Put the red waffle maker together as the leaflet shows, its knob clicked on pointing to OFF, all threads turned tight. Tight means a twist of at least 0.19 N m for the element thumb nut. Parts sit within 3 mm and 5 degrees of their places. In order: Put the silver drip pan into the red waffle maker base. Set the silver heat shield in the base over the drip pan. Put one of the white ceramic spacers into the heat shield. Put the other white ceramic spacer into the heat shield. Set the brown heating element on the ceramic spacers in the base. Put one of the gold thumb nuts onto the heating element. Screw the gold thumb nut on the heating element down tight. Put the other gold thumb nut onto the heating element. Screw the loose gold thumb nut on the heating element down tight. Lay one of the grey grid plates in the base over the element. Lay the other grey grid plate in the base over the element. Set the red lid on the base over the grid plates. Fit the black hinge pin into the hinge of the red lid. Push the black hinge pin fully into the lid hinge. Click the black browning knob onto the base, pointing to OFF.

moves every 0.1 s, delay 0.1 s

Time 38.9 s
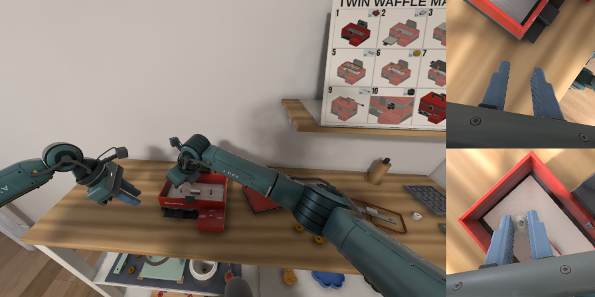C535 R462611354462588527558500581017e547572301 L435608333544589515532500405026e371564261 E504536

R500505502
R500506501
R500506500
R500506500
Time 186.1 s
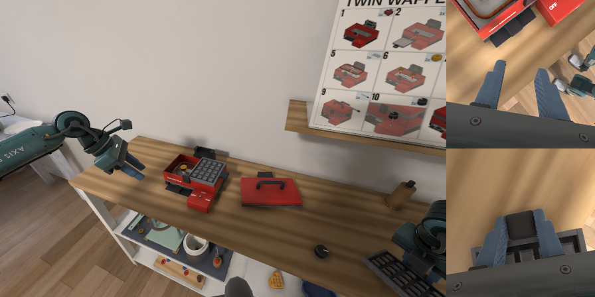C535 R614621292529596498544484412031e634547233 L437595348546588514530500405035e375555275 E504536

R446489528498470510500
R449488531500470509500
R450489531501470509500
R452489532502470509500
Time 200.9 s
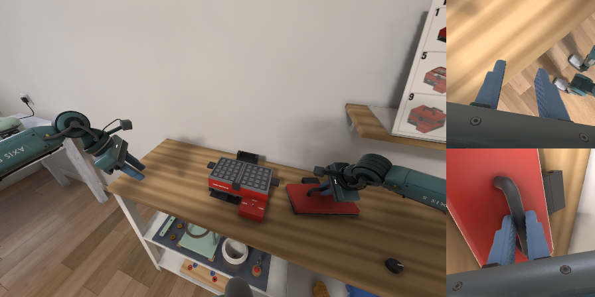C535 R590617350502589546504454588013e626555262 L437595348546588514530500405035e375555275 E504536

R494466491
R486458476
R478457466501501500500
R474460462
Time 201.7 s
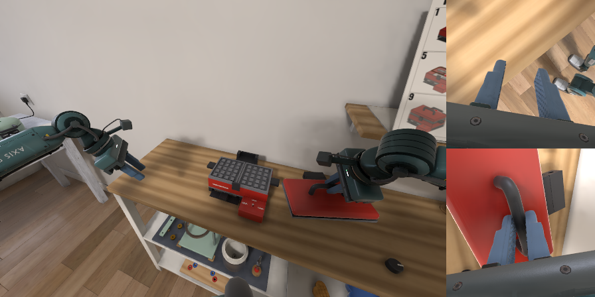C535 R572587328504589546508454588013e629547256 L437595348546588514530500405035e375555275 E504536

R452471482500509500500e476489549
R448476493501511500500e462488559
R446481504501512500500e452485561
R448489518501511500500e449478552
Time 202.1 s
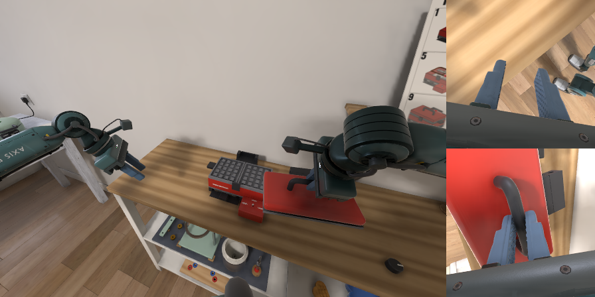C535 R551576322511589545522454586013e619541276 L437595348546588515530500405035e375555275 E504536

R452496530501508500500e450481541
R459502540501506500500
R466508547501504500500
R472512551501502500500
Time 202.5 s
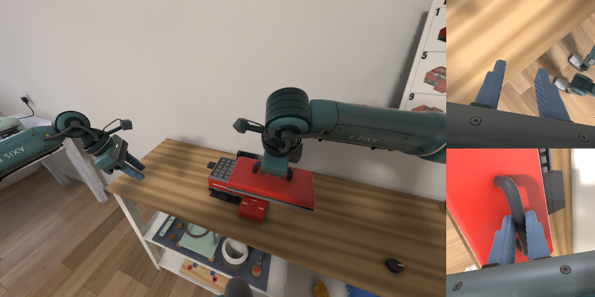C535 R531575337517589543532454583013e597535296 L437595348546588514530500405035e375555275 E504536

R476513552501501500500
R478514553
R481515547
R487517533
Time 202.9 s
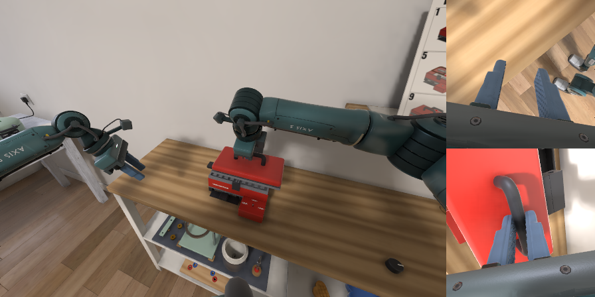C535 R521582359518589543534454582013e581538303 L437595348546588514530500405035e375555274 E504536

R493515519501500500500
R498508508
hold
R501498500
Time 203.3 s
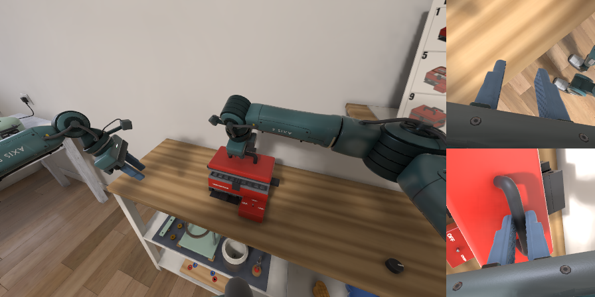C535 R518588367518588543534453582013e573541306 L437595348546588514530500405035e375555274 E504536

hold
R500499500
R500501499
R500503498
R501503499
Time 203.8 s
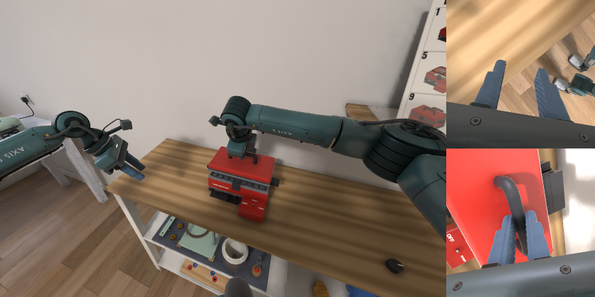C535 R518588367518588543534453582013e573541306 L437595348546588514530500405035e375555274 E504536

R500503499
R500503499
R500503500
R500503500501501500500
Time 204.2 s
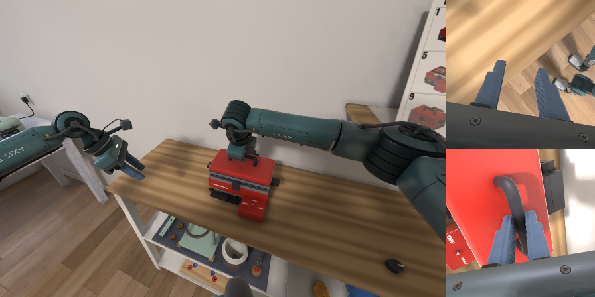C535 R518591366518588543534453582013e573543305 L437595348546588514530500405035e375555274 E504536

R500503500
R500503500500500500500
R501503500
R500503500
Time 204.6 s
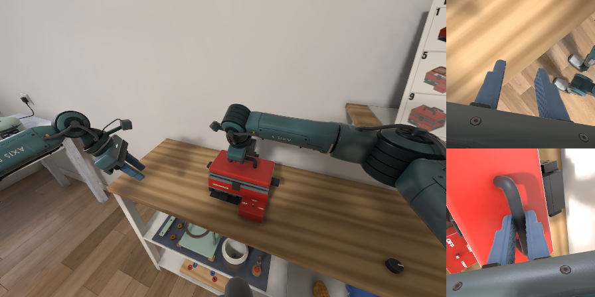C535 R518593367518588543534453581013e573544305 L437595348546588514530500405035e375555274 E504536

R500503500
R500503500
R500504500
R500504500
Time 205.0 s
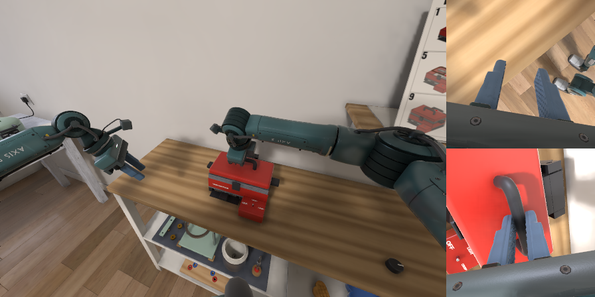C535 R518595367518588543534453581013e573545306 L437595348546588514530500405035e375555274 E504536

R500505499
R500498500
hold
hold
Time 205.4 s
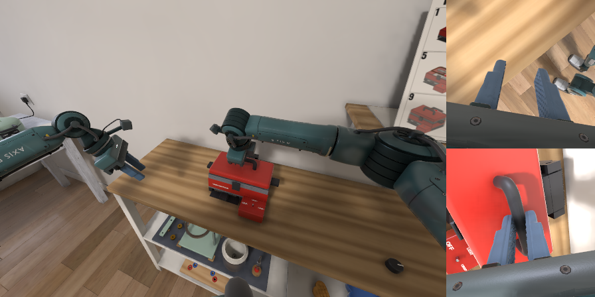C535 R518595367518588543534453581013e573545305 L437595348546588514530500405035e375555274 E504536

hold
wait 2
R500500500500500500519
hold
hold
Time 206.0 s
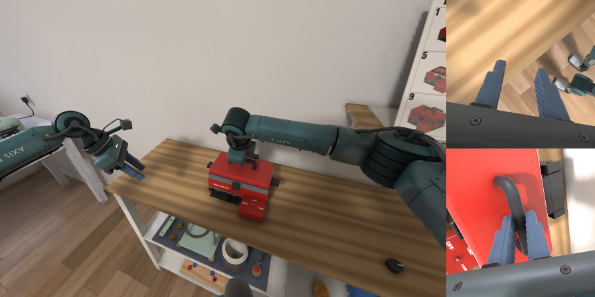C535 R518595367518588544534453581017e573545306 L437595348546588514530500405035e375555275 E504536

hold
R501496497
R502485490499500501500
R509478482497499503500
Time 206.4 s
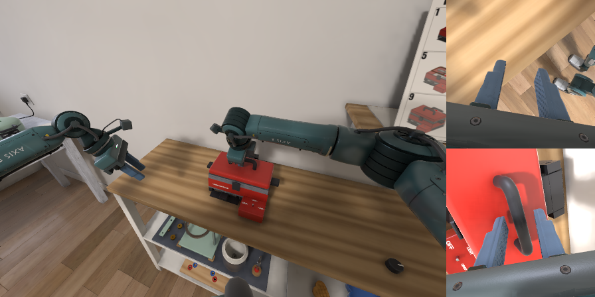C535 R519594367518588543534453581032e574544305 L437595348546588514530500405035e375555275 E504536

R525483471493497507500
R539490464490496510500
R545494460489496511500
R545495460490495511500
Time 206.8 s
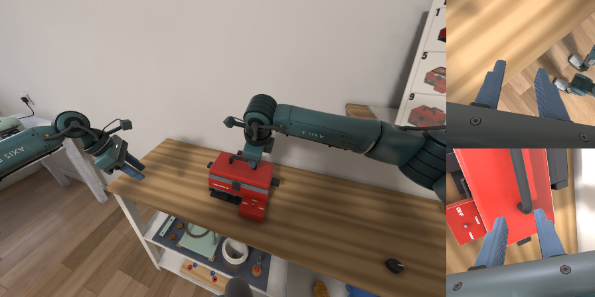C535 R528587355508593536535463586032e590542300 L437595348546588514530500405035e375555275 E504536

R545496462492494510500
R547497465494493509500
R550499469497492506500
R552501473501490503500
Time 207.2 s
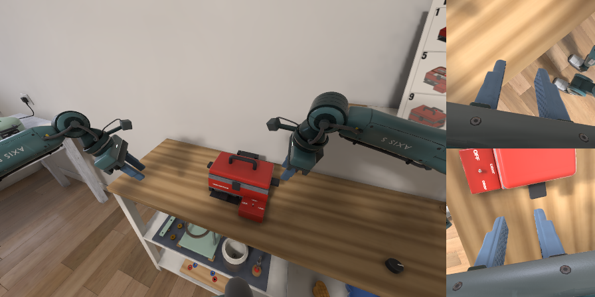C535 R551584337489596525531479593032e619545276 L437595348546588514530500405035e375555275 E504536

R554503478506488500500
R556506483510487497500
R557508488514486493500
R558509492517485490500
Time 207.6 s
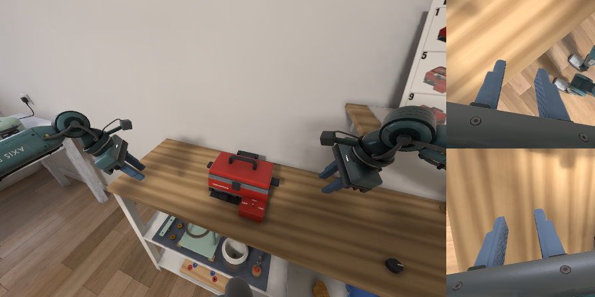C535 R572586329485594532516471594032e630546256 L437595348546588514530500405035e375555275 E504536

R559511495520485486500
R560511498522485483500
R560510499521485481500
R559509500519485480500
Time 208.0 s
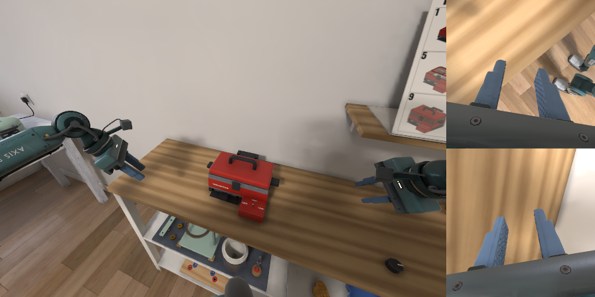C535 R598590326493583555486444582032e634542228 L437595348546588514530500405035e375555275 E504536

R560508500517485478500e495490468
R561507501515486476500e496494475
R561506501513487474500
R561505502511488473500
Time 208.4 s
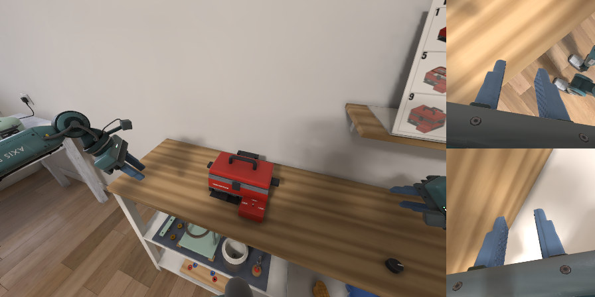C535 R625594325504567574449437559032e632538213 L437595348546588515530500405035e375555275 E504536

R561504503508489472500
R558503503505490472500
R551502503503492475500
R546500502502494479500
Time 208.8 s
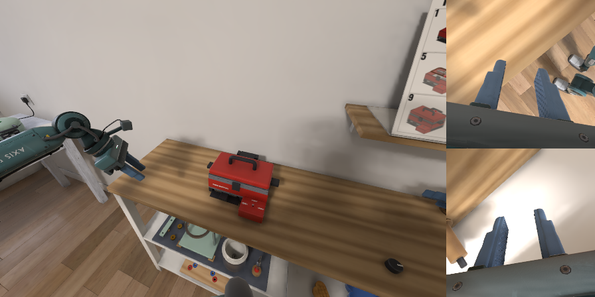C535 R651597326516553583418460541032e632536213 L437596348546588515530500405035e375555275 E504536

R547500502503495479500
R555500500506495477500e502507514
R560500499511497478500e503513518
R561500494516501482500
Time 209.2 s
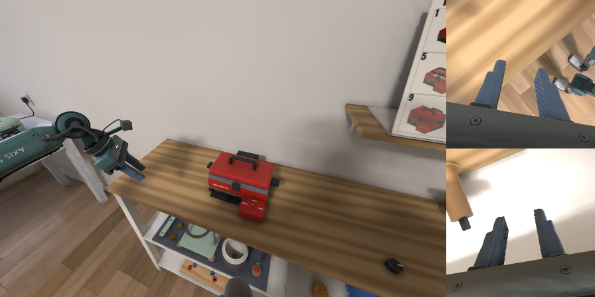C535 R673596326524542587406488531032e633537219 L437595348546588515530500405035e375555275 E504536

R552500497518502488500
R536504506514502494500
R519507512508501498500
R507504508
